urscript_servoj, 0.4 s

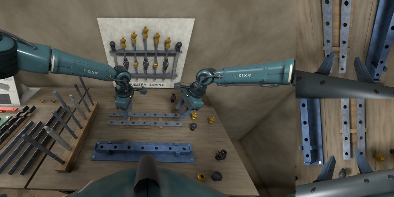R joints 104 40 -125 95 -64 52 -59, 480 -162 127, -3 30 -95, 99 16 2, 50. L joints 106 20 -127 89 -72 60 -41, 487 99 121, 0 -1 -100, -98 19 0, 50. Torso joints 431. Base. Head 0 43. Camera 112 0 564, 73 0 -69, 0 -100 0
servoj([1.8176, 0.6979, -2.1838, 1.6519, -1.1252, 0.9145, -1.0226]) # right
rq_move(140) # right
servoj([1.8415, 0.3444, -2.2101, 1.5593, -1.2617, 1.0425, -0.7149]) # left
rq_move(138) # left
set_torso([0.431])
set_base([0.000, 0.000, 0.0000])
set_head([-0.0017, 0.7551])

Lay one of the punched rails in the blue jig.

servoj([1.7164, 0.6667, -2.2170, 1.5754, -1.1281, 0.7845, -0.9221]) # right
servoj([1.7645, 0.2671, -2.2357, 1.4675, -1.2792, 0.9895, -0.5575]) # left
